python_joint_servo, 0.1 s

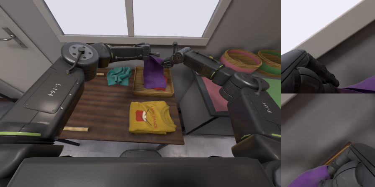R joints 77 34 -84 64 72 -43 114, 729 -159 908, 36 78 -52, 55 -62 -55, 0, tips 12 31 105, 17 42 106, 3 41 107, -10 38 103, -23 40 91. L joints 96 0 -117 55 39 -38 98, 745 -56 965, 45 -18 -88, -89 0 -45, 0, tips 11 -35 105, 20 -41 105, 3 -41 107, -10 -38 102, -23 -40 92. Torso joints 679. Base. Head 0 54. Camera 129 -1 1340, 59 0 -81, 0 -100 0
right.servo_j([1.345, 0.590, -1.464, 1.123, 1.257, -0.751, 1.990])
right.gripper.move(0.000)
right.move_thumb(0.012, 0.031, 0.105)
right.move_index(0.017, 0.042, 0.106)
right.move_middle(0.003, 0.041, 0.107)
right.move_ring(-0.010, 0.038, 0.103)
right.move_little(-0.023, 0.040, 0.091)
left.servo_j([1.674, 0.008, -2.045, 0.966, 0.673, -0.666, 1.716])
left.gripper.move(0.000)
left.move_thumb(0.011, -0.035, 0.105)
left.move_index(0.020, -0.041, 0.105)
left.move_middle(0.003, -0.041, 0.107)
left.move_ring(-0.010, -0.038, 0.102)
left.move_little(-0.023, -0.040, 0.092)
torso.move(0.679)
base.move(0.000, 0.000, 0.000)
head.move(0.002, 0.941)

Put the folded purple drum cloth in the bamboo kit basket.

right.servo_j([1.320, 0.616, -1.492, 1.187, 1.169, -0.753, 2.090])
right.move_thumb(0.015, 0.051, 0.098)
right.move_index(0.016, 0.031, 0.101)
right.move_middle(0.004, 0.034, 0.103)
right.move_ring(-0.010, 0.039, 0.103)
left.servo_j([1.645, 0.026, -2.063, 1.040, 0.569, -0.704, 1.825])
left.move_thumb(0.015, -0.056, 0.095)
left.move_index(0.016, -0.029, 0.099)
left.move_middle(0.004, -0.034, 0.103)
left.move_little(-0.023, -0.041, 0.092)
head.move(0.004, 0.940)
